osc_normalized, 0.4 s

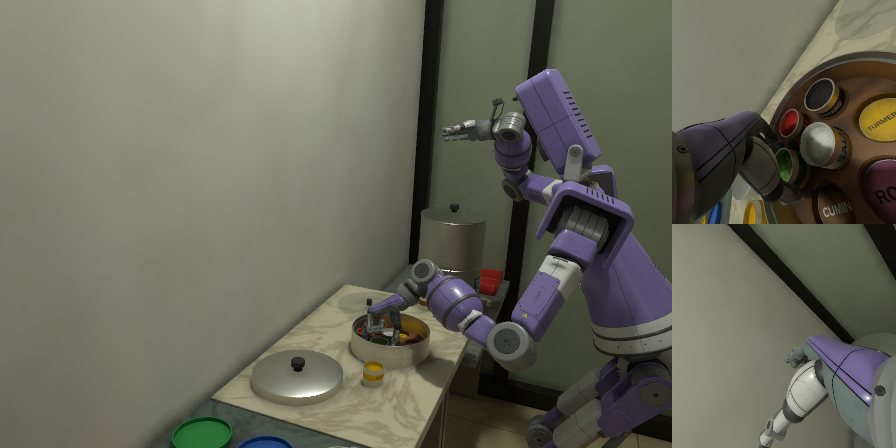R 500 -290 548, 95 25 -17, 23 -97 -12, 96, tips 15 -12 123, 21 106 124, 4 106 125, -13 107 122. L 510 282 45, -2 38 -92, -100 -6 -1, 37, tips 15 -11 124, 15 -82 126, 6 -43 70, -10 -41 61. Base. Camera 98 1574 744, 37 -89 -27, -92 -39 3

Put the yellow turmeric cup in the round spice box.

[0.000, 0.000, 0.000, 0.000, 0.000, 0.000, -1.00, 0.000, 0.000, 0.000, 0.000, 0.000, 0.000, 0.000, 0.000, 0.000, 0.000, 0.000, 0.000, -0.015, 0.066, 0.235, -0.010, 0.002, -0.083, 0.25, 0.000, 0.000, 0.000, 0.000, 0.000, 0.000, 0.000, -0.003, 0.010, 0.000, 0.002, 0.017, 0.000, 0.000, 0.000]
